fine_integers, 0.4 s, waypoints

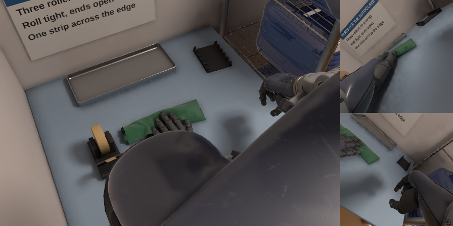R 356 -209 937, 9 1 -100, 99 8 9, 12, tips 15 28 124, 15 66 125, 6 44 74, -10 41 66, -21 39 59. L 425 28 810, 44 0 -90, -90 1 -44, 31, tips 56 -103 74, 27 -144 97, 5 -154 101, -17 -145 98, -39 -122 87. Base. Camera -54 265 1643, 57 -25 -78, -44 -90 -3
35571,-20853,93726,20931,22600,1068,1217,1499,2781,12410,1496,6612,12537,634,4384,7419,-982,4067,6583,-2106,3868,5925,42547,2847,81050,-19548,19725,-4557,3050,5605,-10343,7438,2665,-14357,9668,468,-15430,10084,-1699,-14494,9780,-3933,-12152,8719,0,0,0

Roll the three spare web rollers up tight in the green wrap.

35588,-20839,93718,20935,22605,1065,1251,1511,2761,12413,1470,6648,12536,628,4374,7417,-993,4077,6529,-2083,3904,5875,45542,2877,81021,-19627,19768,-4515,2956,5607,-10339,7441,2668,-14348,9681,453,-15367,10172,-1788,-14352,9632,-3971,-12342,8422,-14,-11,0
